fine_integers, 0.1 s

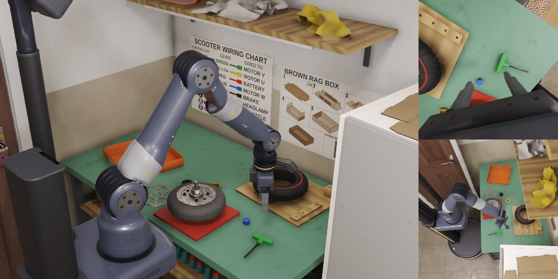R 504 -116 123, 1 0 -100, -71 -70 -1, 70. Base. Camera -595 -1011 1060, 62 64 -45, 72 -70 -1
50357,-11644,12328,-28935,12102,-84,7040,0,0,0

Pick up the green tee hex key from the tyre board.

48050,-14090,10728,-30663,6984,-102,9190,16,-6,-2
